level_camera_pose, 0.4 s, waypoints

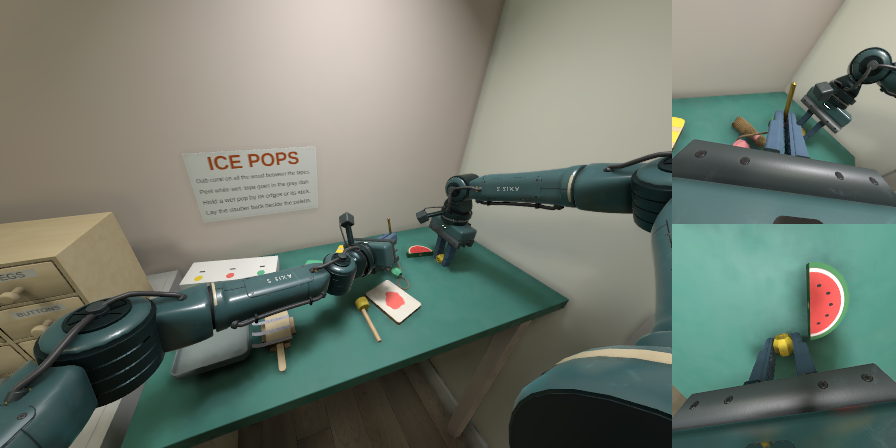R 298 386 506, -1 100 1, -26 -1 96, 23. L 136 298 476, 64 11 76, 74 -33 -58, 4. Base. Camera 399, 0 48 88, 100 0 0
R575596377499600501474499596023 L534575369564511576574467442004 B500500500

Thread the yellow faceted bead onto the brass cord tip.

R572588376488599500480497598000 L534575369564511576574467442000
